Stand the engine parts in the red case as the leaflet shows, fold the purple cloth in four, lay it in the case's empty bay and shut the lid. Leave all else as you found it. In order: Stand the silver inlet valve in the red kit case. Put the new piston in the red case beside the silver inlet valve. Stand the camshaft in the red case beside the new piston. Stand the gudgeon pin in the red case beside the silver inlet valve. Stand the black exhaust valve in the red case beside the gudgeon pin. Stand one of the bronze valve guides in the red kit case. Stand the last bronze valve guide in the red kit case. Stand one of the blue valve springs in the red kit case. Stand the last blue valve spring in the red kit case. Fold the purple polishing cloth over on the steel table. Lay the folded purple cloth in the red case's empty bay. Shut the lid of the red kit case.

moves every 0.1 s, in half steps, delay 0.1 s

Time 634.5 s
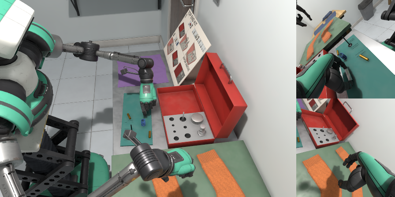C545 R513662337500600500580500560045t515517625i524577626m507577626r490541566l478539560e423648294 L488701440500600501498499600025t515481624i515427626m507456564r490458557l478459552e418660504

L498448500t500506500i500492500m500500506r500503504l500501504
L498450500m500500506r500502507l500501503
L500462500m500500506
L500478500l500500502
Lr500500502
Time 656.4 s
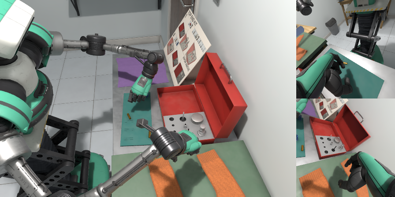C545 R519667355499600502570499572028t515517624i515577626m506544574r490541565l478540558e433650304 L476692448480595524553490584018t517476607i517430608m507456574r490460566l479461560e431647498

R466472409496522502500l500499501 L475540439499558512500e543472429
R480480445498514502500 L475538439499560512500e538472420
R492494483 L477536443501556512500e528484417
L486522466501534506500e515496445
Le504500482
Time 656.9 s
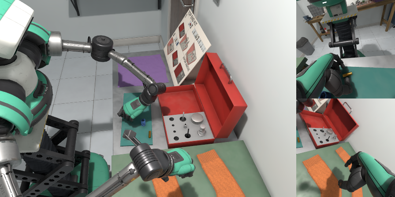C545 R512661337500600500580500560028t515517624i515577626m506544574r490540566l479539560e423645293 L470702432484593534590499543018t517476607i517430608m507456574r490460566l479461560e442641477

L498500500498500500500
hold
L500500500
L500500500500500500500
L502506500t500495500i500505500
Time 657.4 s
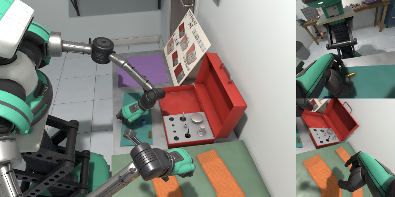C545 R513661337500600500580500560028t515517624i515577626m506544574r490540566l479539560e423645293 L469703431485593535592500539018t517476607i517430608m507456574r490460566l479461560e442641475

L504518502500502500500
L504524502i501505500
L502522500i501505500
L500514500i501505500
Lt500499500i500505500
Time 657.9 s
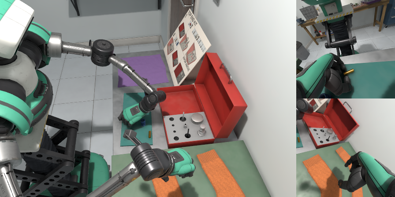C545 R513661337499600500580500560028t515517624i515577626m506544574r490540566l479539560e423645293 L470708431486593535592500538010t517471607i518435608m507456574r490460566l479461560e442643473

Lt500497499i500505500
Lt500496500i500505500
Lt501496500i501505500
Lt501497500i501505500
Lt500497500i500505500
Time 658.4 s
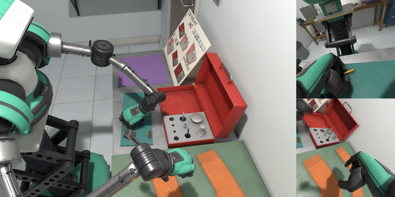C545 R513661337499600500580500560028t515517624i515577626m506544574r490540566l479539560e423645293 L470708431486593535592500538003t517467606i518442608m507456574r490460566l479461560e442643473

Lt500497500i500505500
Lt500501500i500501500
Lt500498499i500502498m500500498r500500498l500499498
Lt501497498i501503497m500500497r500500497l501500497
L508486497497496494500m500500497
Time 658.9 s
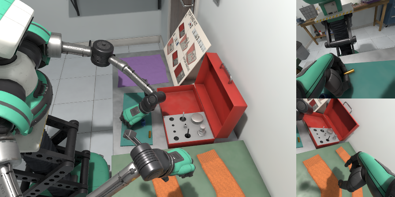C545 R513661337500600500580500560028t515517624i515577626m506544574r490540566l479539560e423645293 L470708431486593535592500538001t518466606i519445608m507456574r490460566l479461560e442643473

L527460489488488482500t500495498i501504498m500500497r500500497l501499497
L546444483479478469500t500496499m500500497r500500497l501500497
L559444479475472459500t499498499i500503499m500500497e495466556
L565450476471470452500m500500497r500499498l500500498e491470557
L568452472469468452500t500498499e485480557
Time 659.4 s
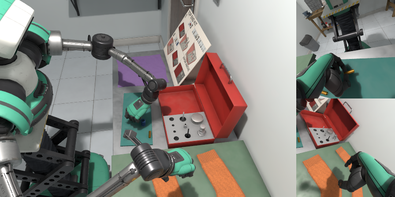C545 R513661337500600500580500560028t515517624i515577626m506544574r490540566l479539560e423645293 L480699427502598522584487552000t518465606i519446608m507456569r490460561l479461555e442638481

L568454472469468452500l500499499
L568454472470468450500t501497499i501504498m500500499r499499498l500499499
L568454470470468450500m500499498
L568458470468468450500t501496498i501505497r500499498l500499499
L570472470470468450500m500499497r500499498l500499498
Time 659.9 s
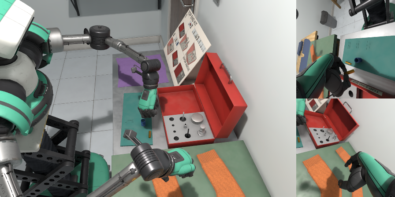C545 R513661337499600500580500560028t515517624i515577626m506544574r490540566l479539560e423645293 L500686419543590502555472579000t518465606i519446608m507456566r490459559l479459553e438635494

L572496468471470452500r500499498
L570524468473474458500t500495498e492532497
L564548471478480465500
L545548479487486476500
L517528490
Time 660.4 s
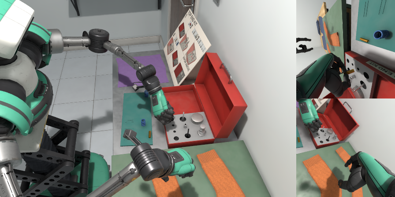C545 R513661337500600500580500560028t515517624i515577626m506544574r490540566l479539560e423645293 L520686411575567498522478595000t518465606i519446608m507455563r490458557l478459551e435641495

hold
Lt501496499i501505498r500499499
Lt500498500i500503499m500500501r500499500l500500501
L500504500498500500500m500501502r500500502l500501502
L502512500496500503500t500498499m500501503r500501503
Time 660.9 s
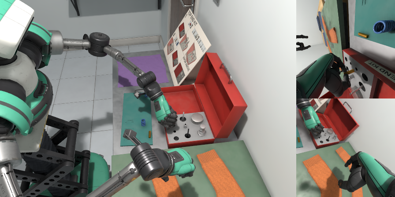C545 R513661337500600500580500560028t515517624i515577626m506544574r490540566l479539560e423645293 L523690410578563499518480596000t518465606i519446608m507455563r490457556l478458551e435644493

L502514502495498505500i501503498m500501503l501501502
L500510500
L500504498
L502502496
L502504498498500500500
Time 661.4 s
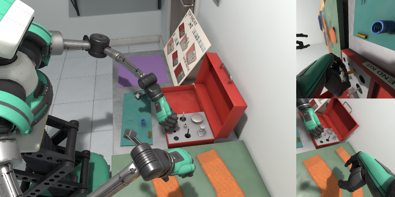C545 R513661337499600500580500560028t515517624i515577626m506544574r490540566l479539560e423645293 L523692410576565497518483597000t517466606i519446608m507456567r490458559l479460554e435645493

L500506500496500498500
L495506505488498497500
L489504511475494493500
L486510512471494491500
L491516511481496494500
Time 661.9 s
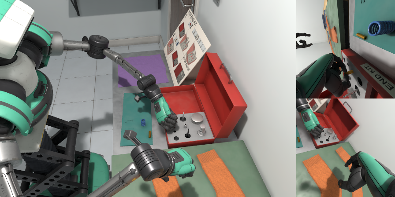C545 R513662337499600500580500560028t515517624i515577626m506544574r490540566l479539560e423645293 L522694410578562493516492598000t517466606i519446608m507456567r490458559l479460554e432649495

L495516505490498497500
Lt500496498i500504498
Lt500497499i500503499
Lr500500501
Li501503498m499500501l500500501
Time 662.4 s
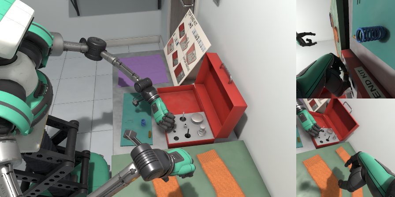C545 R513662337499600500580500560028t515517624i515577626m506544574r490540566l479539560e423645293 L521696411580559488514501599000t517465606i519446608m507456567r490458559l479460554e428652498

hold
hold
hold
L500498500
hold
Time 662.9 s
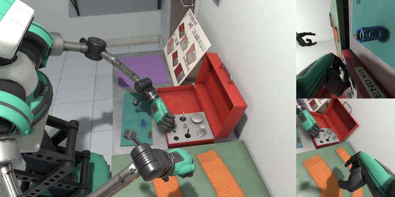C545 R513661337499600500580500560028t515517624i515577626m506544574r490540566l479539560e423645293 L521696411580559488514501599000t518465606i519445608m506456568r490458560l478460555e428652498

hold
Lt500499499i500502499
L500496500t500499500i500501500
Lt500501500i500499500
L498494500t500502500i500498500
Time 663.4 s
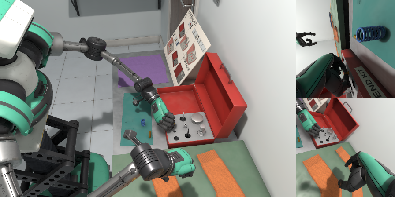C545 R513661337499600500580500560028t515517624i515577626m506544574r490540566l479539560e423645293 L521696411580559488514501599000t517465606i519445609m506456568r490458560l478460555e429652498

L498492500t500503501i500497500
L496488498498498504500t500504500i499495500m500500501r500500501
L478482495488482517500t500508500i499489499m500500502r500500502l500500502e485518504
L462478496479464528500t499510500i498488499m500500504l501501503e471542505
L464486498474454533500t500507501m500500505r500500502
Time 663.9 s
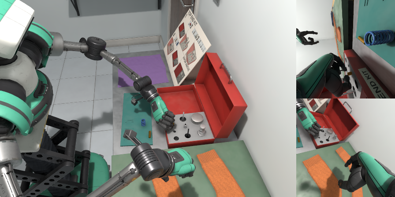C545 R513661337499600500580500560028t515517624i515577626m506544574r490540566l479539560e423645293 L519694410577562490508505600008t517470607i518439608m506456569r490458561l478460555e427653498

L476496497472452535500t500502500r500500502l501501503
L482502496472452535500l500500502
L480506496472452535500m500500501r500500502
L476508497472452535500r500501501
L476510497472452535500
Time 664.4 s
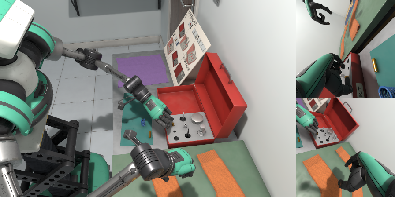C545 R513661337499600500580500560028t515517624i515577626m506544574r490540566l479539560e423645293 L511693410555583501461526588018t517476607i517430608m506456574r490458564l479461559e420667494

L476510497472452535500r500501501
L476510497473454537500
L476510497473454537500
L478510499472454535500
L480510500472454535500
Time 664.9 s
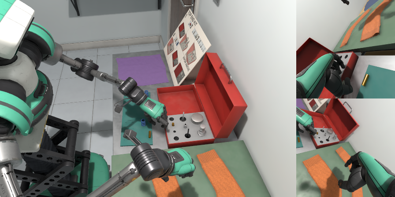C545 R513661337499600500580500560028t515517624i515577626m506544574r490540566l479539560e423645293 L503697409525597494419524554018t517476607i517430608m506456574r490459566l479461559e415676485

L480512500474454535500
L470524500474454535500
L462534501476458531500
L472522501485474520500
L490506499
